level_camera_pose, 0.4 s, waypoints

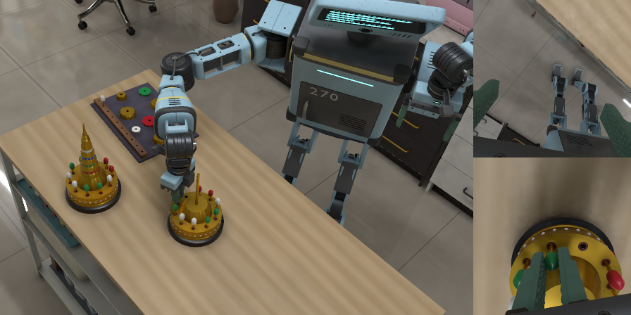R -59 1258 1036, 0 100 0, 46 0 89, 15. L 560 928 1033, 0 100 0, -94 0 34, 110. Base. Camera 1356, 6 72 69, 100 -9 0
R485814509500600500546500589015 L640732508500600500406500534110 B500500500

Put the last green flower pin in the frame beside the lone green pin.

R485815509500600500546500589026
